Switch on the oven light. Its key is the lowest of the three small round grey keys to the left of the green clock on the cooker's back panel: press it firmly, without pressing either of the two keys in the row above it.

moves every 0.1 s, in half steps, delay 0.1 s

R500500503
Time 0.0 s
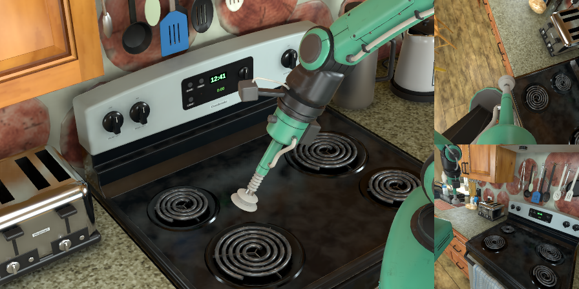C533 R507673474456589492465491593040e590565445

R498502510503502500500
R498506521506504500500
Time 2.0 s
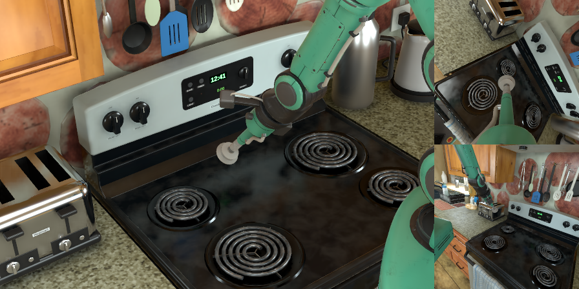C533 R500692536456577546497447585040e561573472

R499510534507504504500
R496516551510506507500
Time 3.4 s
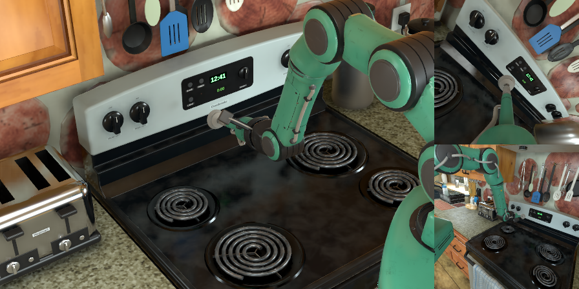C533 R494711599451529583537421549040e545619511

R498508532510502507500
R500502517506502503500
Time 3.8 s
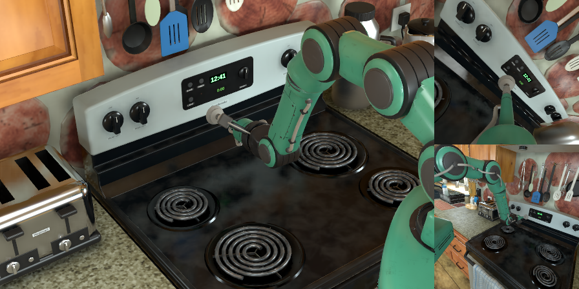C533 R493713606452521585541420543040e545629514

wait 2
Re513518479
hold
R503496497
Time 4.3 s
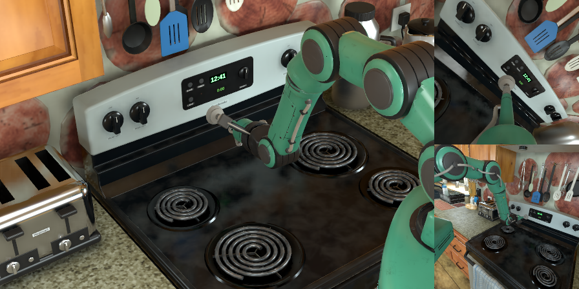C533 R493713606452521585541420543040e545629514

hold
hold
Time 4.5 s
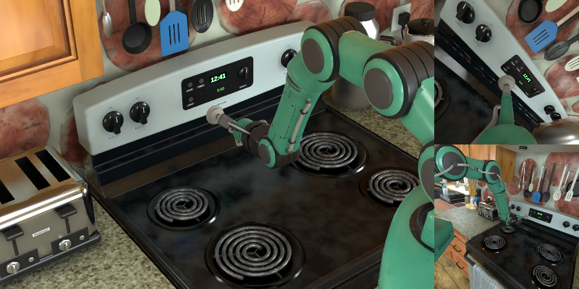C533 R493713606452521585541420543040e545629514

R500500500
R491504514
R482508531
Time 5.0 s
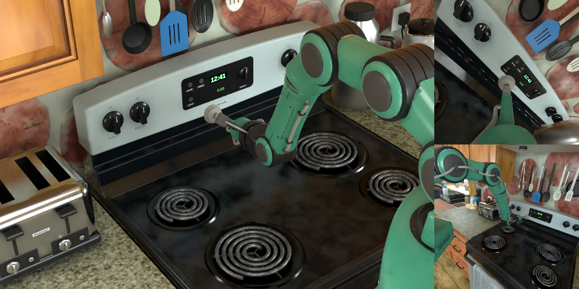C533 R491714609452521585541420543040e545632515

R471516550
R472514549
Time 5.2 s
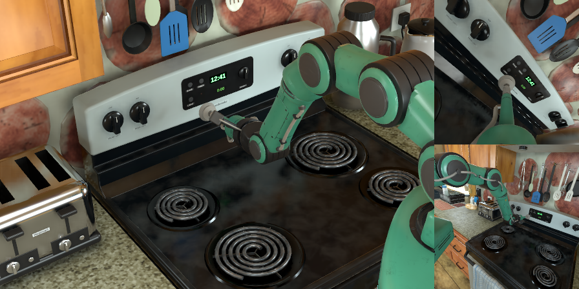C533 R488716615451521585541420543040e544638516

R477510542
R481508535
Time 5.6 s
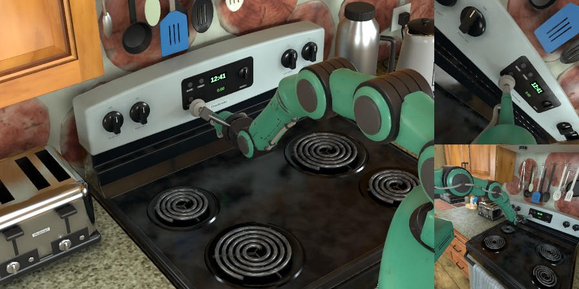C533 R482719625451520585541420543040e544650517

R490502518
R491502517
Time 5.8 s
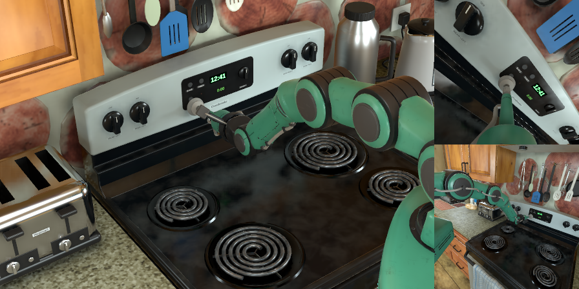C533 R481720627451521585541420543040e544654517

R493498513
R494496508
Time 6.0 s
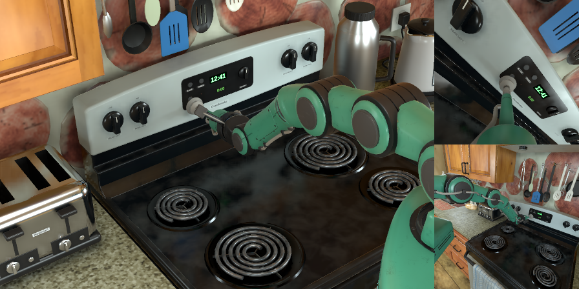C533 R480721629451521585541420543040e544658516

R497494506
hold
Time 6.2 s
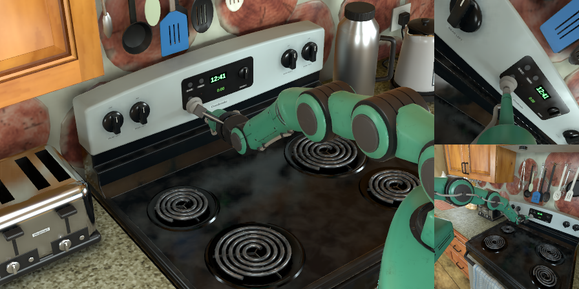C533 R479721630451521585541420543040e544660516

R499492501
hold
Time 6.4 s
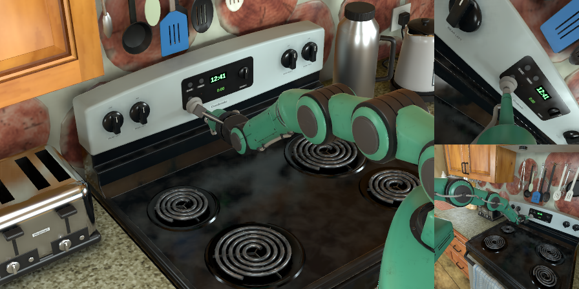C533 R479721630451521585541420543040e544661516

R499492499
R506490489
R512486478
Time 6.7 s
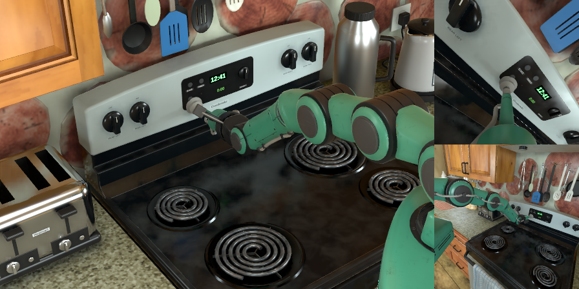C533 R479721630451520585541420543040e544660516

R520484464
R529484450
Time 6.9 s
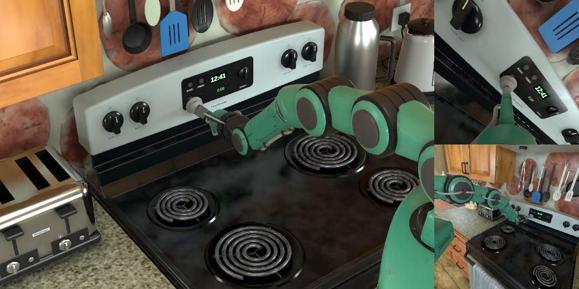C533 R480720628451520585541420543040e544656516

R538484438
R539482437
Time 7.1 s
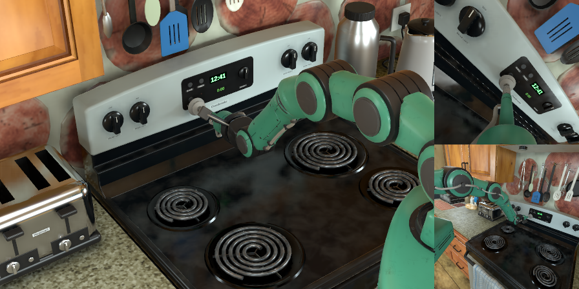C533 R483718623451520585541420543040e544647517

R535484441
R529488450
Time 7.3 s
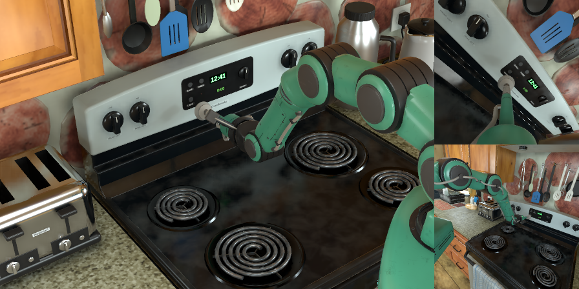C533 R487716616451520585541420543040e544640516

R522490462
R517492475
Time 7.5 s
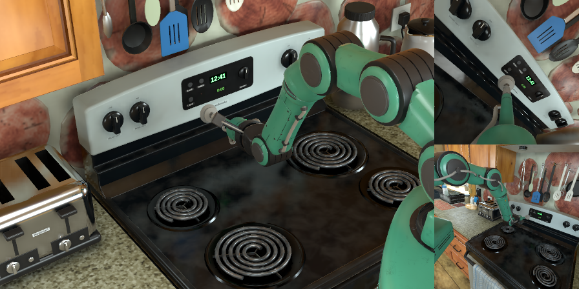C533 R490715611451520585541420543040e545635515

R510496487
hold
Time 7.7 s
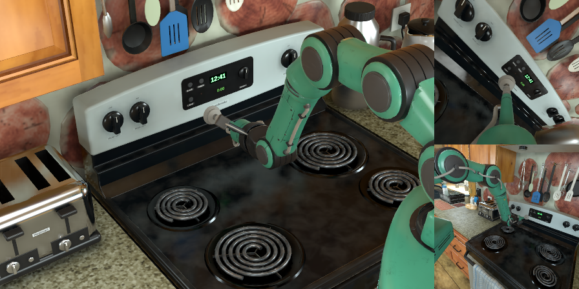C533 R492715608451520585541420543040e545632514

hold
hold
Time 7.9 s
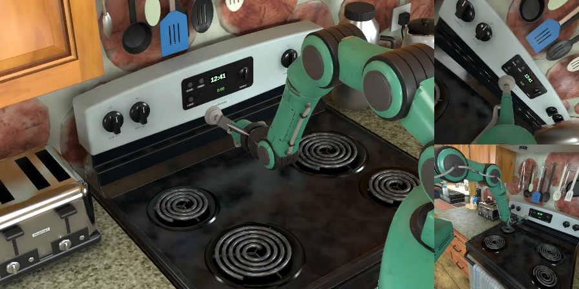C533 R492714607451520585541420543040e545632514

hold
hold
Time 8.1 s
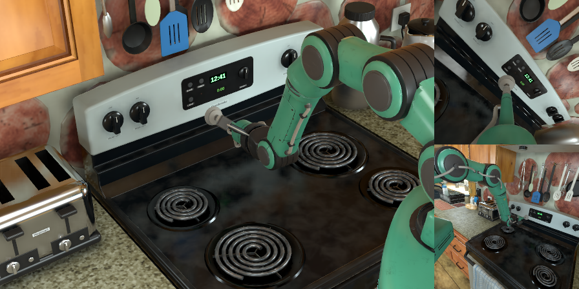C533 R492715607451520585541420543040e545632514

hold
hold
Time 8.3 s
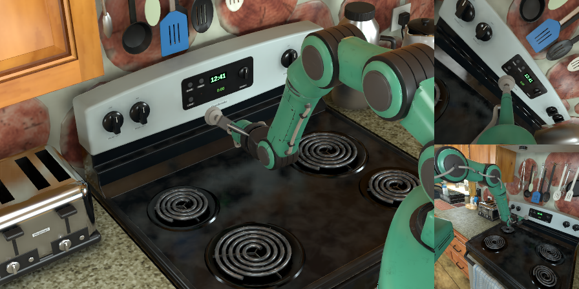C533 R492715607451520585541420543040e545632514

hold
hold
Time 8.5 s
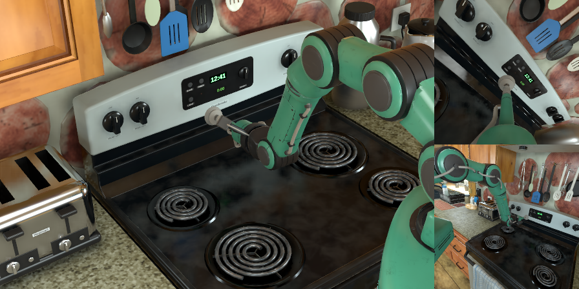C533 R492715607451520585541420543040e545632514

done
